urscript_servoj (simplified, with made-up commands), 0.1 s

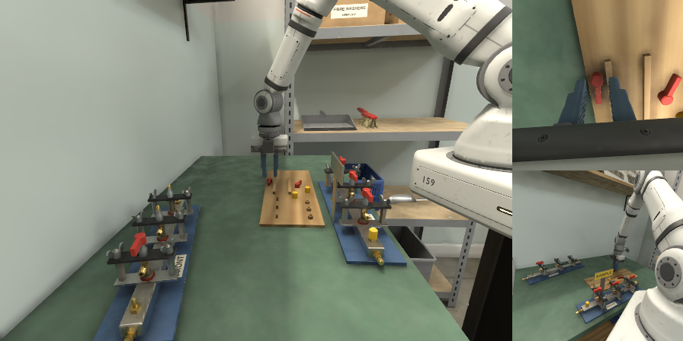R joints 50 47 103 0 30 63, 401 -412 42, 0 0 -100, -92 40 0, 25. Torso joints 601. Base. Camera 643 373 320, -23 -92 -31, -97 25 -3
servoj([0.8783, 0.8155, 1.8035, -0.0046, 0.5235, 1.1029])
rq_move(198)
set_torso([0.601])
set_base([0.000, 0.000, 0.0000])

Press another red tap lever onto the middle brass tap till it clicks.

servoj([0.8780, 0.8326, 1.8006, -0.0047, 0.5082, 1.1031])
